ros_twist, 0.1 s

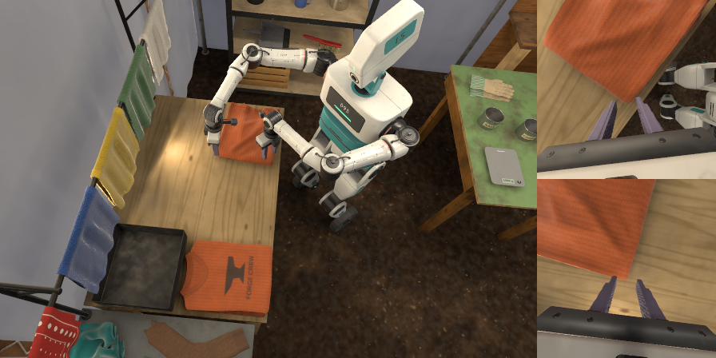R 575 -300 884, 0 0 -100, 62 78 0, 45. L 395 -139 888, 0 0 -100, -100 -1 0, 44. Base. Camera 972 498 2304, -31 -33 -89, -80 60 6

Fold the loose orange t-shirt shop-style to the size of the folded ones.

right_twist: {linear: {x: -0.008, y: -0.003, z: -0.009}, angular: {x: 0.00, y: 0.00, z: -0.11}}
right_gripper: {position: 0.045}
left_twist: {linear: {x: 0.011, y: 0.006, z: -0.009}, angular: {x: 0.00, y: 0.00, z: 0.65}}
left_gripper: {position: 0.044}
cmd_vel: {linear: {x: 0.000, y: 0.000}, angular: {z: 0.00}}
